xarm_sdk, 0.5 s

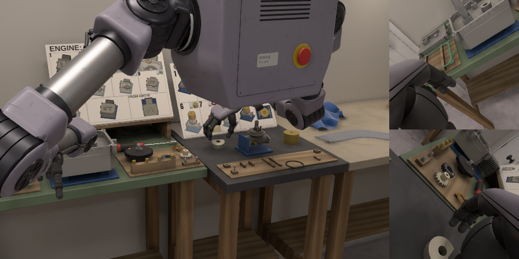R 539 -334 42, 23 2 -97, 20 98 7, 60, tips 15 10 124, 24 84 125, 5 85 125, -11 40 66, -27 38 59. L 292 343 118, 0 0 -100, -100 0 0, 96, tips 15 12 123, 26 -105 124, 5 -106 125, -16 -106 122, -40 -102 103. Base. Camera -708 611 597, 79 -53 -32, -55 -83 2
right.set_servo_cartesian([539.1, -333.9, 41.5, 175.9, 12.8, 167.8])
right.set_gripper_position(530)
right.move_thumb(15.0, 9.5, 124.5)
right.move_index(23.9, 84.2, 125.2)
right.move_middle(5.0, 84.6, 125.4)
right.move_ring(-11.3, 40.4, 65.9)
right.move_little(-27.1, 37.8, 59.2)
left.set_servo_cartesian([291.7, 342.5, 117.6, -180.0, 0.1, -90.0])
left.set_gripper_position(850)
left.move_thumb(15.0, 12.0, 123.1)
left.move_index(25.9, -105.4, 124.4)
left.move_middle(5.0, -106.2, 125.3)
left.move_ring(-16.1, -106.3, 121.7)
left.move_little(-39.7, -102.0, 103.2)
base.move(0.0, 0.0, 0.0)

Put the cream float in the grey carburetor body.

right.set_servo_cartesian([541.1, -335.7, 26.2, 176.1, 13.2, 167.8])
right.move_thumb(15.1, 9.4, 124.5)
right.move_index(24.0, 84.1, 125.2)
right.move_middle(5.0, 84.8, 125.4)
right.move_ring(-11.4, 40.4, 65.9)
right.move_little(-27.2, 38.1, 58.9)
left.set_servo_cartesian([291.7, 342.3, 117.5, -180.0, 0.0, -90.0])
base.move(0.0, 0.1, 0.0)
